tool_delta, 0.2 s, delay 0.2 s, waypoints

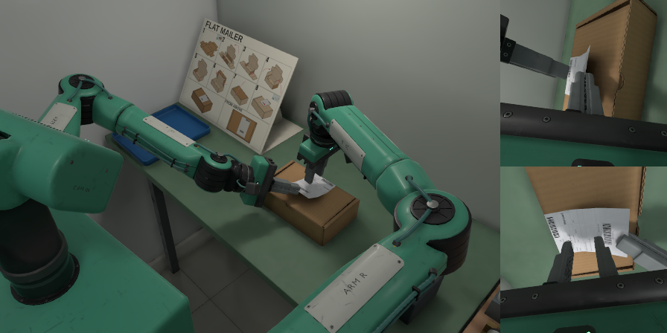R 139 712 802, -9 99 11, -73 1 -69, 29. L 87 729 771, 90 41 15, -34 88 -34, 0. Base. Camera 826, -2 65 76, 100 3 0

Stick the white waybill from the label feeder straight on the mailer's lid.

R498500488500500501500 L503484496500500500499 B500500500
